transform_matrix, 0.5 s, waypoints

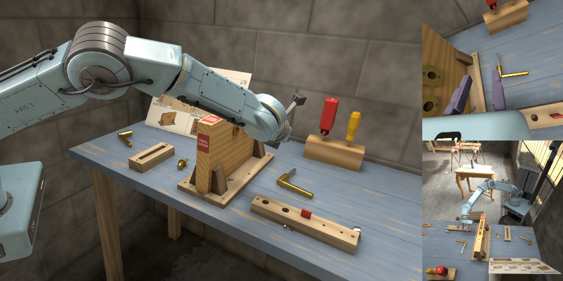R 817 -117 180, 73 45 -52, 49 -87 -7, 38. Base. Camera 353 -684 486, 36 83 -42, 92 -38 5
matrix: 0.487 0.487 0.726 0.817 0.201 -0.871 0.449 -0.117 0.850 -0.073 -0.521 0.180; gripper: 0.038
base: 0.000 0.000 0.000

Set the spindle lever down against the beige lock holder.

matrix: 0.452 0.473 0.756 0.871 0.203 -0.880 0.430 -0.095 0.869 -0.041 -0.494 0.050
